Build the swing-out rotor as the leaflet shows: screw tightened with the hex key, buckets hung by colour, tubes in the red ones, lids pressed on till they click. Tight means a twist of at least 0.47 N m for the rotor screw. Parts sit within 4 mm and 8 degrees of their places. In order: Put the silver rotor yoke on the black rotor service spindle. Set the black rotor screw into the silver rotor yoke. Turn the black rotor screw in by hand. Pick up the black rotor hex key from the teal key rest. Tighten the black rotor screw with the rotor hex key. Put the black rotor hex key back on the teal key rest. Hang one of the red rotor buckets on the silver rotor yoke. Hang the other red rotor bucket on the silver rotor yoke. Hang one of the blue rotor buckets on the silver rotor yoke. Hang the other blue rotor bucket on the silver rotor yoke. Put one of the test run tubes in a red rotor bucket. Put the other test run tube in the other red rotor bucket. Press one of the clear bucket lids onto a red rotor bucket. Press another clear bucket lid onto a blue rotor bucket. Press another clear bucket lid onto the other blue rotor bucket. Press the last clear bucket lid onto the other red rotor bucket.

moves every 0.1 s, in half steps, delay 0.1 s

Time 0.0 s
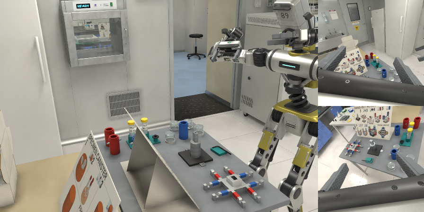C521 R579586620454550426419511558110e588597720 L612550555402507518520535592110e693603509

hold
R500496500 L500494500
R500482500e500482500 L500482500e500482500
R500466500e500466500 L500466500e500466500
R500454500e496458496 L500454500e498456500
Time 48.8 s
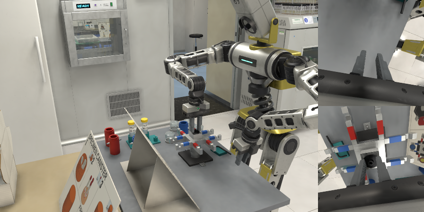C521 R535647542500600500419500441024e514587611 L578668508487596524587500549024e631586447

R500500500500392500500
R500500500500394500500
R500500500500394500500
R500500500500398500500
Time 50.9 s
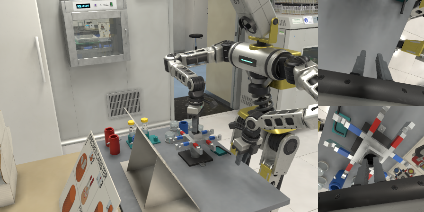C521 R535647542500600500445500417012e514585611 L578668508487596524587500549024e631586447

R500500498498608500500
R500500498500608500500
R500500498500608500500
R500500498498608500500
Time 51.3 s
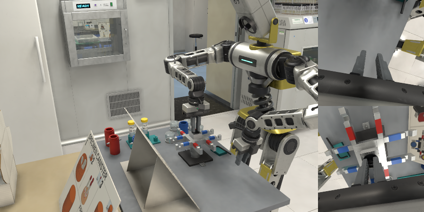C521 R535647542500600501401500483012e514587611 L578668508487596524587500549024e631586447

R500500498498608500500
R500500498500608500500
R500500498500608500500
R500500498498606500500
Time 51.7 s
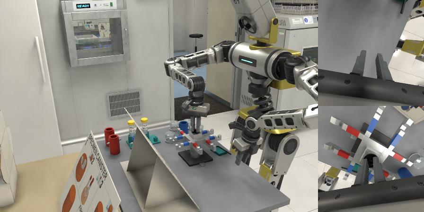C521 R535647542500600500421500561012e515591611 L578668508487596524587500549024e631586447

R500500498498606500500
R500500498500606500500
R500500498500606500500
R500500498498608500500
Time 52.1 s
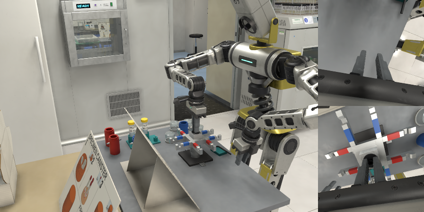C521 R535647542500600500490500599012e516594611 L578668508487596524587500549024e631586447

R500500498498608500500
R500500498500606500500
R500500498500602500500
R500500498498584500500
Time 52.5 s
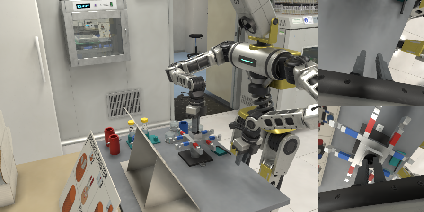C521 R535647542500600500565500576012e517598611 L578668508487596524587500549024e631586447

R500500498498560500512
R500500498500532500500
R500500498500510500500
hold
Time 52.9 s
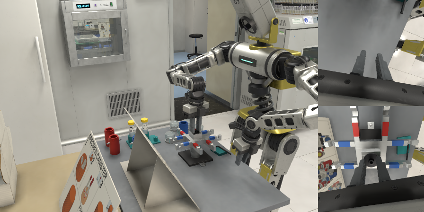C521 R535647542500600500584500555024e518600611 L578668508487596524587500549024e631586447

hold
hold
R500500500500478500500
R500500500500452500500
R500500500500424500500
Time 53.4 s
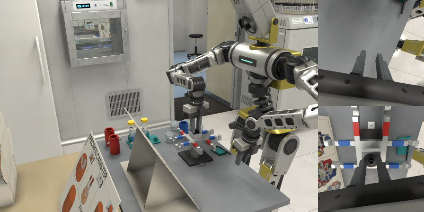C521 R535647542500600500577500564024e517599611 L578668508487596524587500549024e631586447

R500500502500404500500
R500500500500396500500
R500500500500394500500
R500500500500394500500
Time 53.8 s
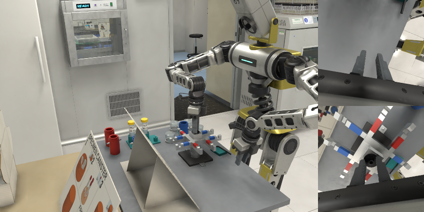C521 R535647542500600500514500599024e516595612 L578668508487596524587500549024e631586447

R500500500500394500500
R498498500500392502500
R500500500500392502500
R500500500500394500500
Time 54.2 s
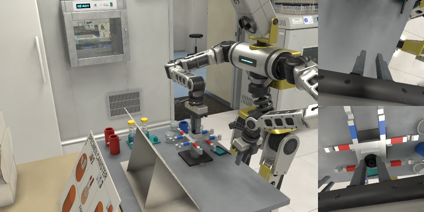C521 R535647542499600500437500578024e515592611 L578668508487596524587500549024e631586447

R500500500502394500500
R500500500500394500500
R500500500500394500500
R500500500500394500500
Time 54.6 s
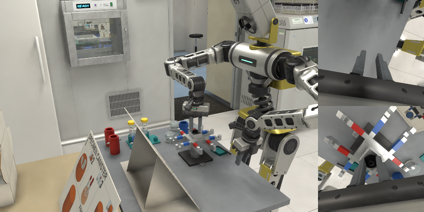C521 R535647542500600500400500508024e514589611 L578668508487596524587500549024e631586447

R500500500500394500500
R500500500500394500500
R500500500500394500500
R500500500500392500500
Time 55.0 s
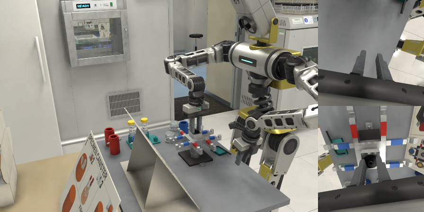C521 R535647542500600500426500433024e514586611 L578668508487596524587500549024e631586447

R500500500500392500500
R500500500500394500500
R500500500500398502500
R500500500502416502500
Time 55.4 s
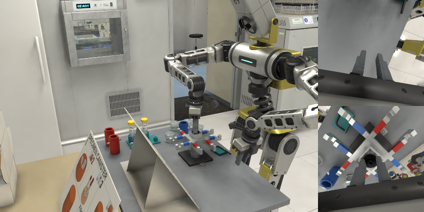C521 R535647542500600499498499400024e514584611 L578668508487596524587500549024e631586447

R500500500502440500500
R500500500500468498500
hold
hold
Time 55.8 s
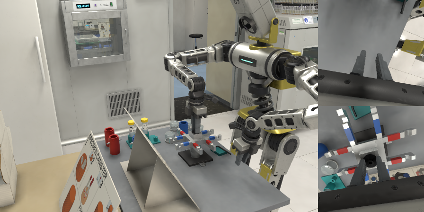C521 R535647542500600500535500406024e514583610 L578668508487596524587500549024e631586447

R500500500500500500476
hold
hold
hold
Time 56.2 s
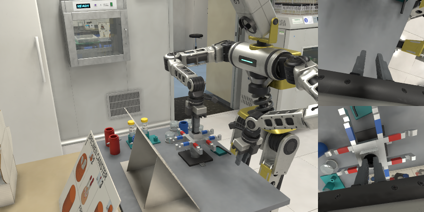C521 R535647542500600500535500406012e514583610 L578668508487596524587500549024e631586447

R500500498500504500500
R500500498500524500500
R500500498500548500500
R500500498500574500500
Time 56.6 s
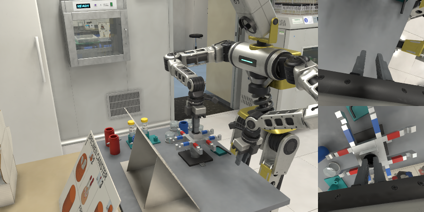C521 R535647542500600500518500402012e514583610 L578668508487596524587500549024e631586447

R500500498498596500500
R500500498498606502500e500502502
R500500498500608500500
R500500498500608500500
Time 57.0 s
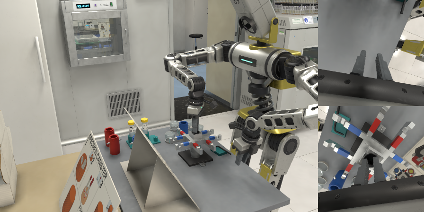C521 R535647542500600500445500417012e514585611 L578668508487596524587500549024e631586447

R500500498498608500500
R500500498498608500500
R500500498500608500500
R500500498500606500500
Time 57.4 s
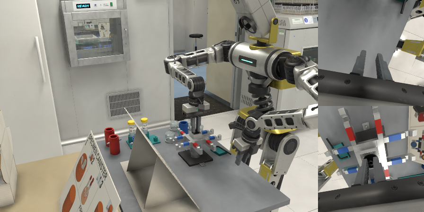C521 R535647542500600500401500484012e514588611 L578668508487596524587500549024e631586447

R500500498498606500500
R500500498498606500500
R500500500500606500500
R500500500500608500500
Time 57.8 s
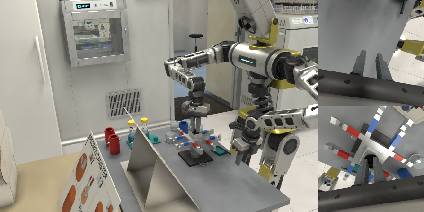C521 R535647542500600500420500561012e515591611 L578668508487596524587500549024e631586447

R500500498500608500500
R500500498500606500500
R502500498498606500500
R502500498498606500500
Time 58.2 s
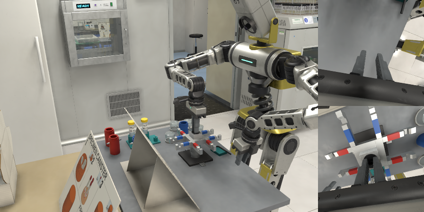C521 R535647542500600500490500600012e516594612 L578668508487596524587500549024e631586447

R502500498500606500500
R502500498500606498500
R502500498498604500500
R500500498498584500500
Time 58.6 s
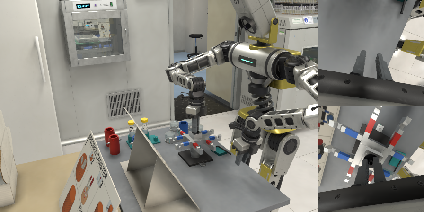C521 R535647542500600500565500576012e517599612 L578668508487596524587500549024e631586447

R500500498500560500512
R498500498500534500500
R500500500
hold
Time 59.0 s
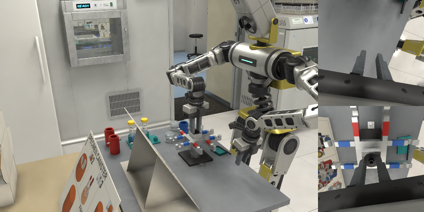C521 R535647542500600500584500555024e518600611 L578668508487596524587500549024e631586447

hold
hold
R500500500500478500500
R500500500500454500500e494484500
R500500500500430500500
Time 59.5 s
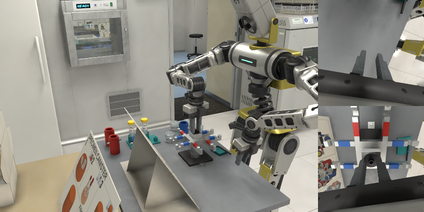C521 R535647542500600500577500564024e517599612 L578668508487596524587500549024e631586447

R500500500500410500500
R500500500500402500500
R500500500500400500500
R500500500500400500500
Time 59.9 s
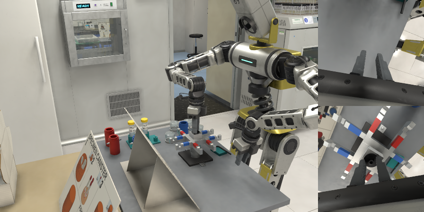C521 R535647542500600499519501598024e516595612 L578668508487596524587500549024e631586447

R500500500500400502500
R500500500500400502500
R500500500502404500500
R500498500500422500500
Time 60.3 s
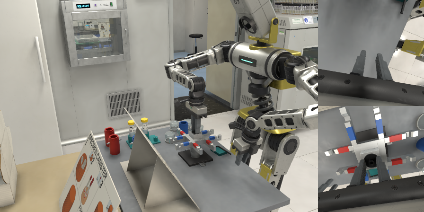C521 R535647542499600500446500584024e515592611 L578668508487596524587500549024e631586447

R500498500500444500500
R500492500500470500500
R500486500500488500500
R500480502498492502500
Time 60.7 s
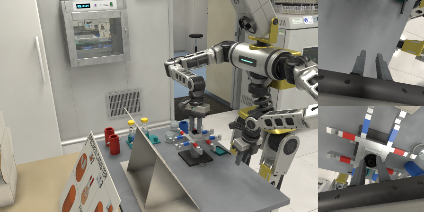C521 R535646542500600500420500560024e515590611 L578668508487596524587500549024e631586447

R500476502494488504500
R500480502492480508500
R500486502490472509500
R500490504488470509500
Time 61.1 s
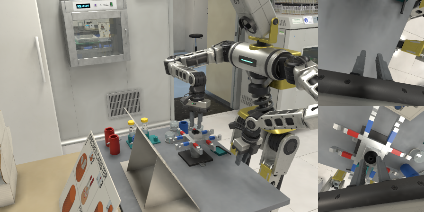C521 R535641542496600494413499549024e514587614 L578668508487596524587500549024e631586447

R500492504488468509500
R500492504488468509500
R502492502488468509500 L500500502
R500492502488468509500 L499498514
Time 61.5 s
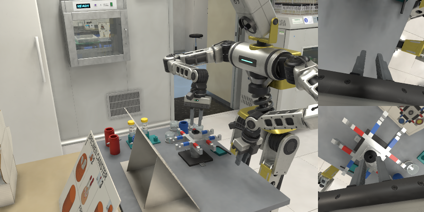C521 R535640543491598483404496527024e513586620 L578668508487596524587500549024e631586447

R500492502488468509500 L499498530
R502492504488468509500 L495496554
R502492504488468509500 L494494578
R502492504488468509500 L491494594
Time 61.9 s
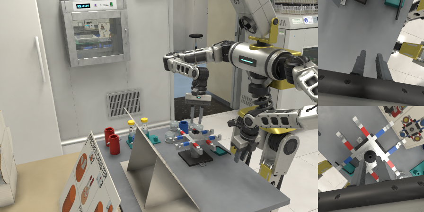C521 R536638544489595471401489503024e513586627 L577667517487596524587500549024e621591448

R502492502488468509500 L491494600e400548533
R502492502487468511500 L492498588
R504492504488468509500 L495504570
R504492504488468509500 L496506546
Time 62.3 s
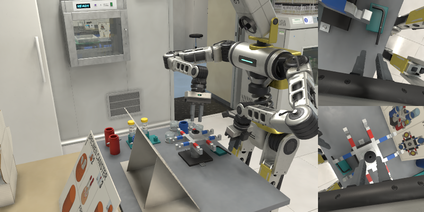C521 R536636544490591460404480479024e514586634 L575666537487596524587500549024e602602457

R504490504488468509500e504490536 L497508522
R504492504488468509500 L500506508
R504490502488468509500
R504490504488468509500
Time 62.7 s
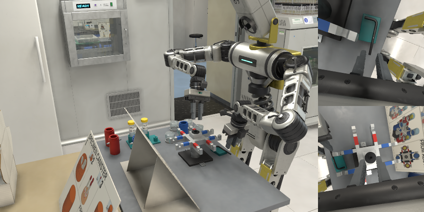C521 R537634545495586449414471459024e515584642 L575668542487596524587500549024e600604459

R504492504488468509500
R504492504488468509500
R504490504488468509500
R506490504487468511500
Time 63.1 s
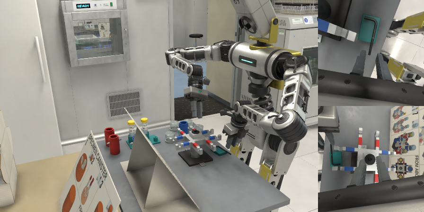C521 R538632546502581441429460442024e517584649 L575668542487596524587500549024e600604459

R506492504487468511500
R506492506488468509500
R504492506488468509500
R504490506488468509500
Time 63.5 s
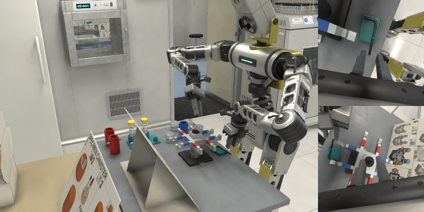C521 R539630547511575435448449432024e520583654 L575668542487596524587500549024e600604459

R506490506488466509500
R506490504488466509500e505494514
R506492506487468511500e505494512
R506492506487468511500
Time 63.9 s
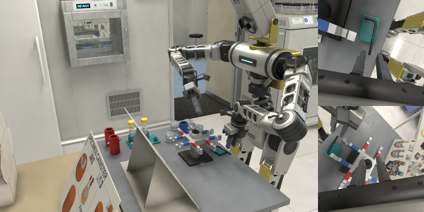C521 R540628549523570432470439427024e521582658 L575668542487596524587500549024e600604459

R508492506488466509500
R506492508488466509500
R506492508488468509500
R506492506488470509500
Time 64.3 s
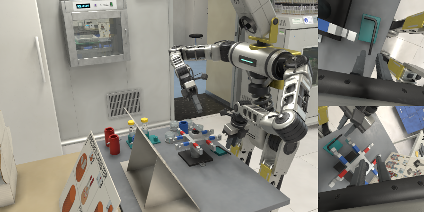C521 R542626550534566433494430429024e522584659 L575668542487596524587500549024e600604459

R506494506490472509500
R504496504492480508500
R502496502496488504500
R502498502498494502500
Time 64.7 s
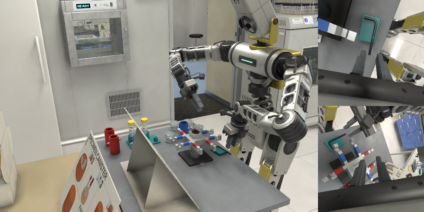C521 R543624551542563435511425434024e522586659 L575668542487596524587500549024e600604459

hold
hold
hold
L498506502
L496514504
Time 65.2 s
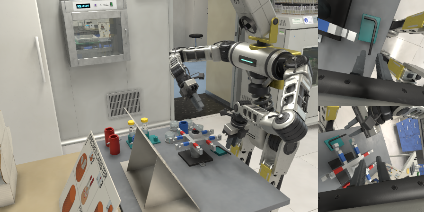C521 R543624552543563435512425435024e522586659 L575668542487596524587500549024e600604459

L494526508
L494536510
L494538510
L496532508
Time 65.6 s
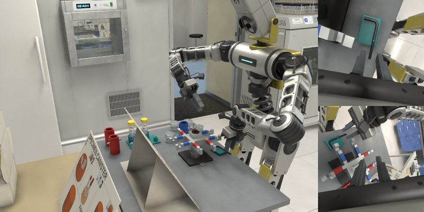C521 R543624552543563435512425435024e522586659 L574674543487596524587500549024e599608462

L498522506
L498512504
hold
hold
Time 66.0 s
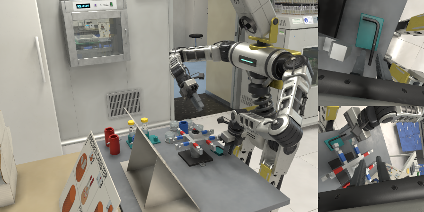C521 R543624552543563435512425435024e522586659 L573679545487596524587500549024e599610463

L500500500500500500476
hold
hold
hold
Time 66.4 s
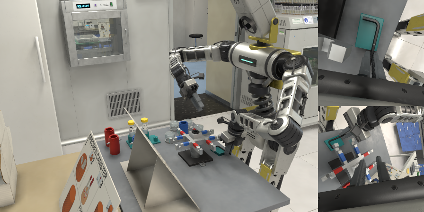C521 R543624552543563435512425435024e522586659 L573679545487596524587500549006e599610463

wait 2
L500492498
L504482496e496486492
L512464499504502502500
R500500500 L520448503508506504500
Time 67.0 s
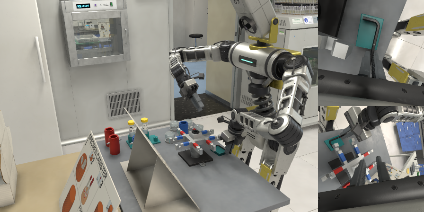C521 R543624552543563435512425435024e522586659 L574676544486596525588500548006e599608461

L521442513512510507500
L517446523516514507500
L504456532520516509500
L490466536519518511500
